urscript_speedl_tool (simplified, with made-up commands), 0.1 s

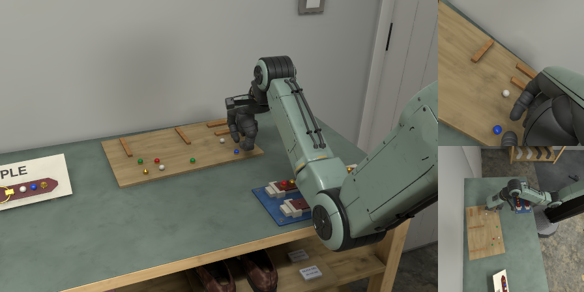R 54 514 950, 0 100 0, -35 0 94, 8, tips 22 37 129, 24 76 131, 8 52 90, -13 49 80. Base. Camera 1393, 0 48 88, 100 1 0

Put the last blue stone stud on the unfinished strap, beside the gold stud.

speedl(in_tool([0.038, -0.006, 0.039, 0.00, 0.00, 0.00]), a=5)
rq_move(236)
set_thumb([0.000, 0.000, 0.000])
set_index([0.000, 0.000, 0.000])
set_middle([0.000, 0.000, 0.000])
set_ring([0.000, 0.000, 0.000])
set_base([0.000, 0.000, 0.00])
